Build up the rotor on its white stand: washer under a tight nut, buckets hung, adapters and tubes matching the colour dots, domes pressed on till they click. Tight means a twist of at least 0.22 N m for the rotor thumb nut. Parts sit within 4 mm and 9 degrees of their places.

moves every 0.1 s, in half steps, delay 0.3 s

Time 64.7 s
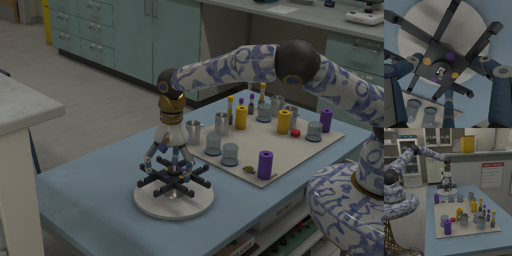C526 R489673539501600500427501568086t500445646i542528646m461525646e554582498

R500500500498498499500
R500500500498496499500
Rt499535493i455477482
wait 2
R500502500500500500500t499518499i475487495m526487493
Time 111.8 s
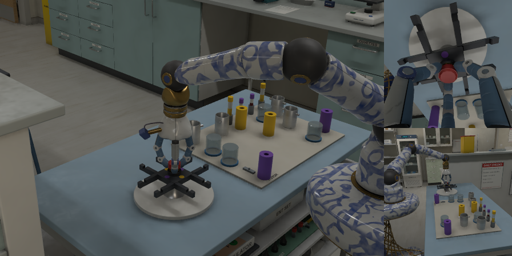C526 R491667536500600500516500599026t500479645i519510645m482511645e556580492

R502496501500608500500
R502496501500608500500
R502494501500608500500e494522484
R502494501501582498500
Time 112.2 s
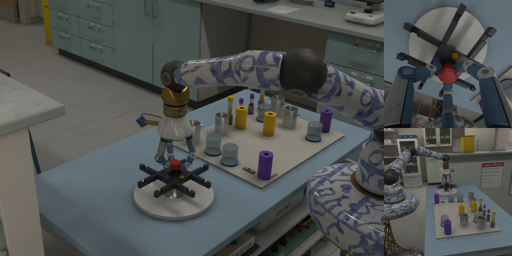C526 R491667536500600500583500556026t500480645i518511645m481511645e555585488

R503494499500540500500
hold
Rt500526485i465483473m534479473
Rt500529482i462481468m537477468
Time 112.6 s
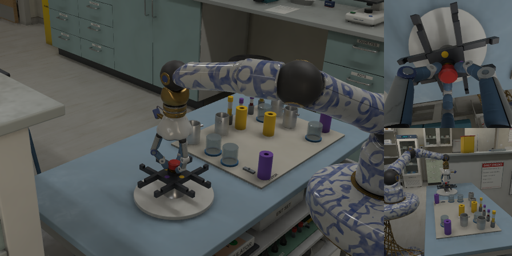C526 R491667536500600500600500500026t500479645i518511645m481510645e554589485

Rt500516492i478489487m521487487
Rt500501500i499500500m501500500
Rt500499500i500501500m499500500
R500496500t500499500i501501500m499500500
Rt500499499m499500499
Rt500498499i501501499m499501499
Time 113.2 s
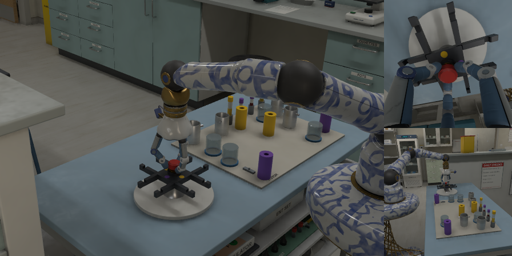C526 R491666536500600500600500500030t500478646i519511646m480511646e554589485

Ri501501499m499501499
Rm499501500
R502500501500476500500i501501500
R502500501500432500500t500499501i503501501m498501501
R500500500500402500500t500498501m498502501e504484511
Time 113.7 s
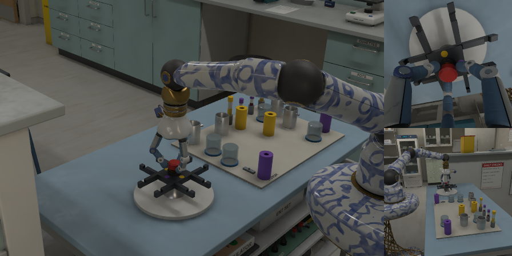C526 R491666536500600500600500500035t500475645i521513645m478512645e554589485

R500498500500392500500t500497502i503501501
R500498500500392500500
R502498501500394500500
R500500500500394500500m499500500e506482516
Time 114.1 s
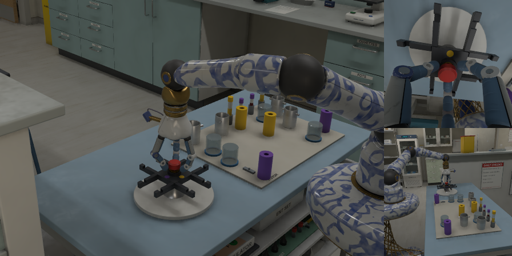C526 R491666536500600500580500561039t500473646i524514646m476514646e555585488

R500500500500392500500
R500498500500392500500
R500498500500392500500
R500498500500394500500e504484520
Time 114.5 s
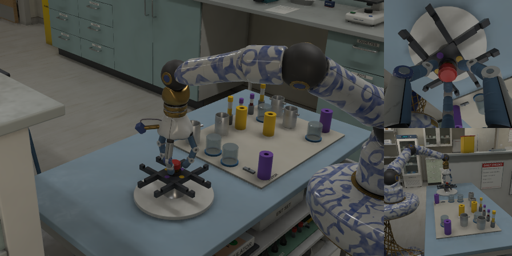C526 R491666536500600500510500599041t500471647i524514646m475514646e557580492

R500498500500394500500
R502500501501392498500
R500500500501392498500
R500500500498392499500e504488524
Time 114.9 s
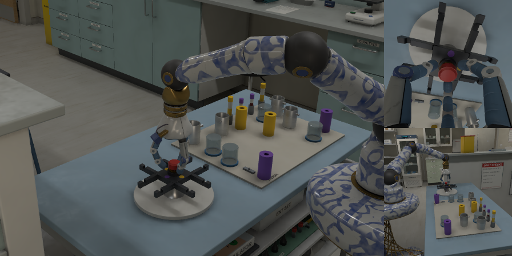C526 R491666536500600500434500575041t500471647i524514646m475514646e558576497

R499498502498394499500
R502500501500394500500
R502498501500394500500
R500498500500394500500
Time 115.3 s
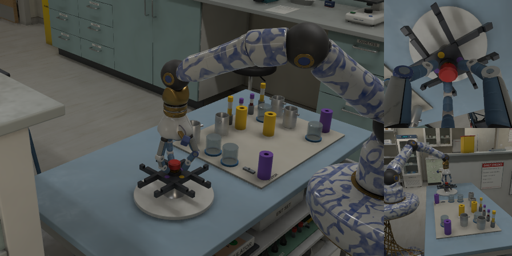C526 R491666536500600500400500503041t500471647i524514646m475514646e559573503

R500500500500392500500e502492523
R500500500501392498500
R500500500501392498500
R500498500498392499500
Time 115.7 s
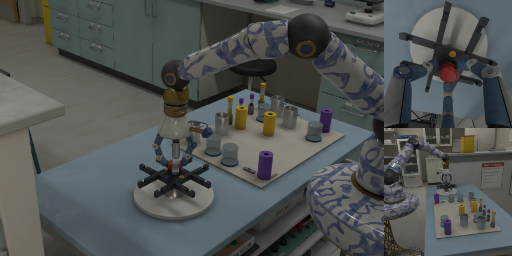C526 R491666536500600500430500429041t500471647i524514646m475514646e561570509

R502498501498394499500e504494524
R502500501500394500500
R500500500500392500500
R500500500500418500500
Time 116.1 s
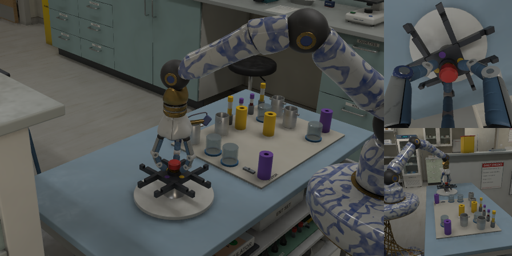C526 R491666536501600500504500400041t500471647i524514646m475514646e561568515

R500500500500462500500
R500498500500490500500
hold
Rt500506500i496497500m504498500
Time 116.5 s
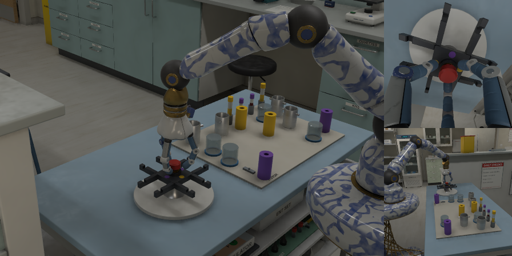C526 R491666536501600501559500419041t500471647i524514646m475514646e562568519

Rt500512500i491495500m509495500
Rt500511500i490494500m510495500
Rt500503500i496498500m503498500
Rt500508496i492495496m510494495
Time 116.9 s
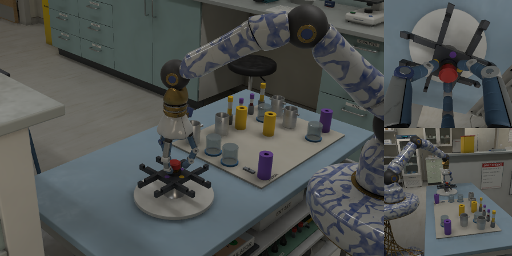C526 R491666536500600501559500419033t500477647i521512646m478513647e562568519

Rt500522488i475486484m526485483
Rt500534479i463479469m539478469
Rt500536476i460478465m541477464
R503500499500524500500t500534477
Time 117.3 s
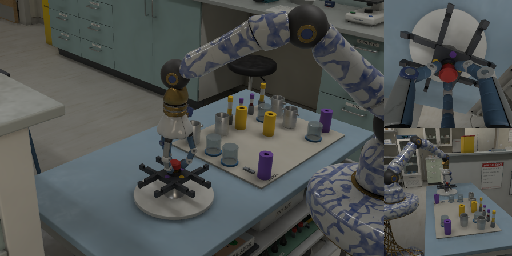C526 R491666536500600501559500419028t500479647i519511647m479511647e562568519

R501498498500568500500
R501498498500598500500m540476465e496504471
R501498498500608500500i459481466
R501498498500608500500
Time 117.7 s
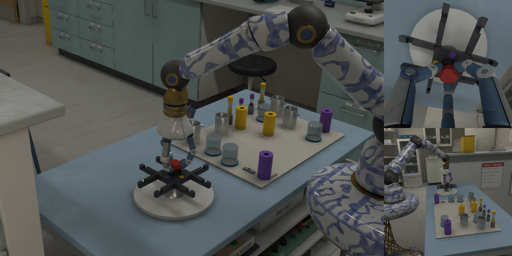C526 R491666536501600500538500408026t500481646i519508646m481512646e562568518

R501498498500608500500e497508470
R501498498502608501500
R498498499502608501500
R498498499500608500500i458483466m539474466
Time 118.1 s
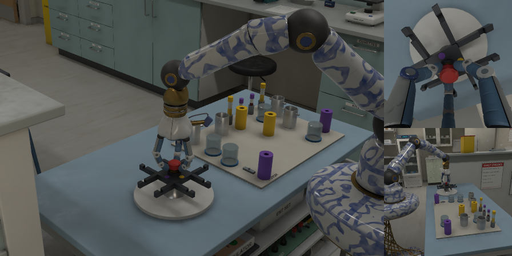C526 R491666536501600500459500409026t500481646i520508646m481513646e561569511

R498498499500608500500e494512471
R497498501502608501500
R497498501502608501500
R496498503500608500500
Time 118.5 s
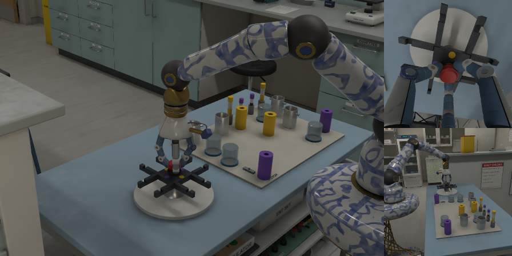C526 R491666535501600500405501469026t500481646i519509646m481512646e560571505

R496498503500608500500e493518472
R498498504502608501500
R498498504502608501500t500533478i458483465m539475465
R499498506502606501500e494518475
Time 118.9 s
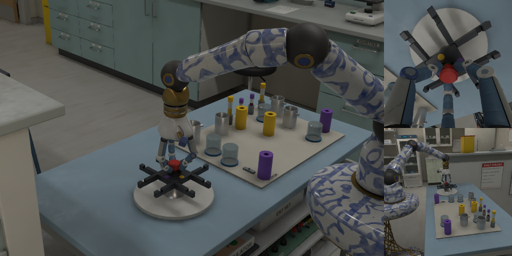C526 R491666535501600500412501548026t500481646i519509646m480512646e558575500

R499498506502608501500
R502498505502608501500
R502498505500608500500e493522477
R502498505500608500500
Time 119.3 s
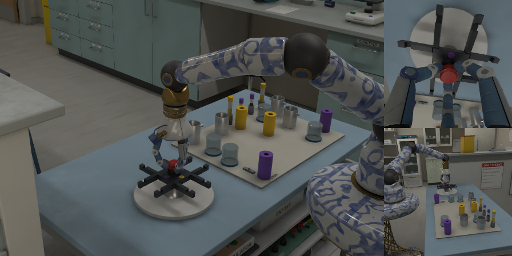C526 R491667535500600500475500597026t500481646i518510646m480511646e557579494

R505498504500608500500
R505498504500608500500
R505498503501608498500i458483466e494526480
R505498503501608498500
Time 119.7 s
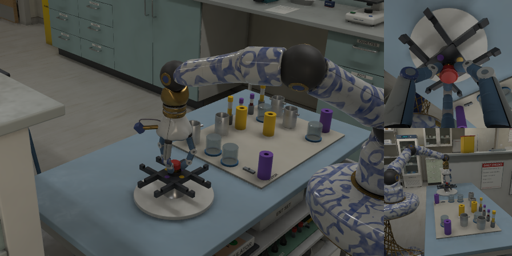C526 R490667535500600500554500584026t500481646i518510645m480511646e556583490

R506498501501608498500
R506498501500584500500
R504496500500540500500
Re499508493
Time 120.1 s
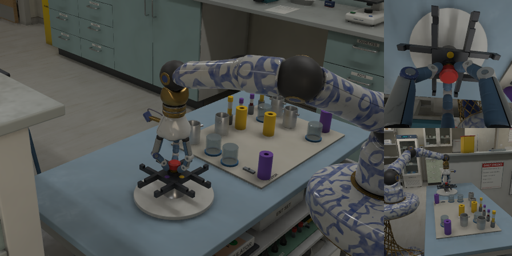C526 R490667536500600500598500517026t500481646i518510645m479510646e554588486

hold
hold
hold
Rt500518491i476489486m524487486
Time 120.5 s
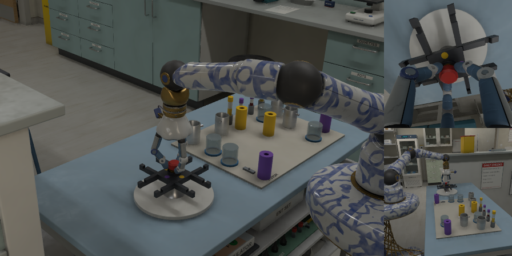C526 R490667536500600500600500500026t500481646i518511645m479510646e554590485

Rt500501500i499500500m501500500
Rt500499500i501500500m499500500
R504498497t500499500i501501500m499500500
Rt500499499i500501500m499500500
Rt500499499i500502499m498501500
Rt500494499i503503499m496503500
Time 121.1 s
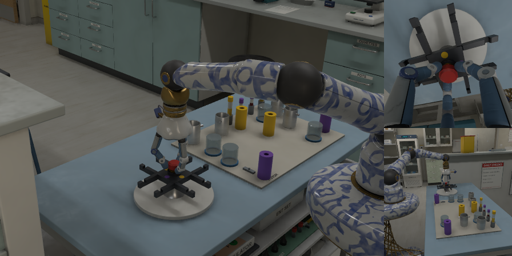C526 R491666536500600500600500500031t500478647i520511646m477511647e554590485

Rt500493500i504504500m498503500
Rt500495500i504503500
Ri502501501
R502500501500476500500
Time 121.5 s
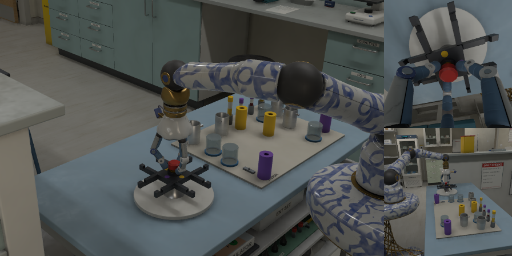C526 R491666536500600500600500500038t500474646i522513646m475513646e554589485

R502500501500432500500
R499500502500404500500i500499500
R499498502500394500500e504480515
R500498500500394500500
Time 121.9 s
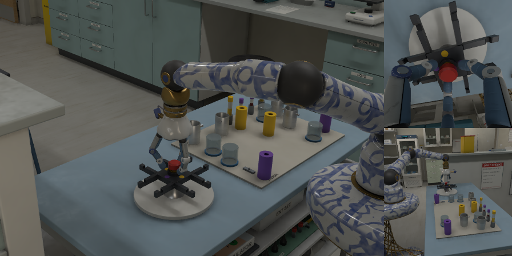C526 R491666536500600500599500514043t500471646i525515647m475514647e555588486

R502498501500394500500
R502500501500394500500
R500500500500394500500e505482518
R500498500500392500500
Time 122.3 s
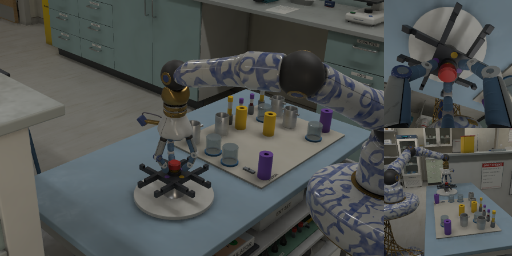C526 R491666536500600500559500581043t500470646i525515647m475514647e556583490

R500498500500392500500
R502498501500394500500
R500500500500394500500e504486520
R500500500501394498500
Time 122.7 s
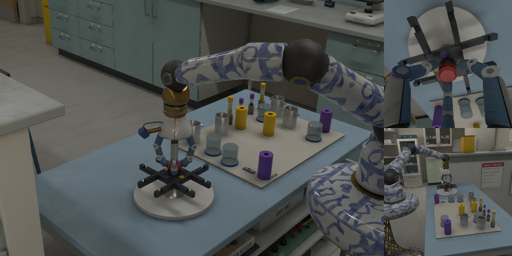C526 R491666536500600500481500598043t500470646i525514647m475514647e557578495

R500500500501394498500
R499498502498394499500
R500498500498394499500e504488524
R500500500500396500500
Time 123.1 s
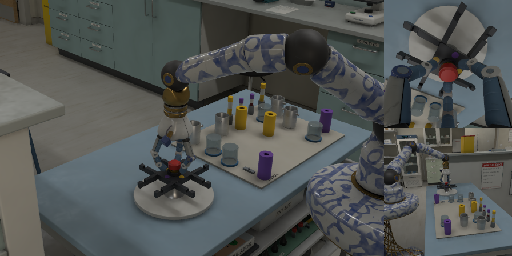C526 R491666536500600501416500554043t500470646i525514647m475514647e558574500

R503500499500394500500
R501498503500394500500
R500500500499394497500
R500500500498394499500e503494521
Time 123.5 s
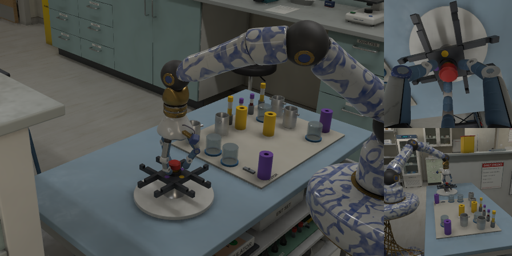C526 R491666536500600501403500476043t500470646i525514647m475514647e560571505

R500500500500394500500
R500498500500394500500
R500498500500394500500
R502500501500392500500
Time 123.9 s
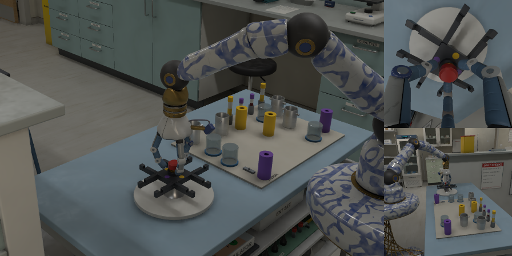C526 R491666536500600500450500413043t500470646i525514647m475514647e561570511

R502500501500394500500
R500500500498394499500e503498521
R500500500498394499500
R500500500500418500500
